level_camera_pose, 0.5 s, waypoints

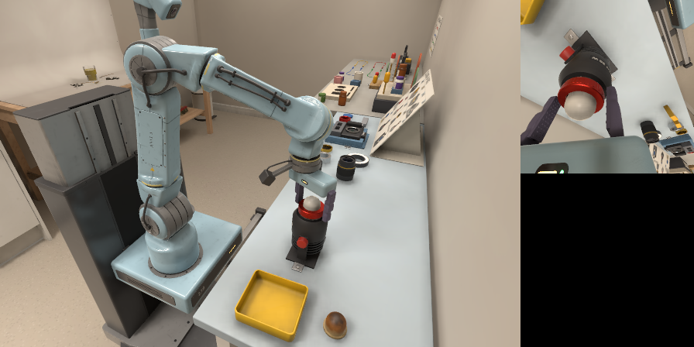R 96 403 535, 0 100 0, -62 0 78, 72. Camera 538, 0 53 85, 100 0 0
R524601384500600500438500578072

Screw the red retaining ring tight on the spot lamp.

R522601379500600500405500532072
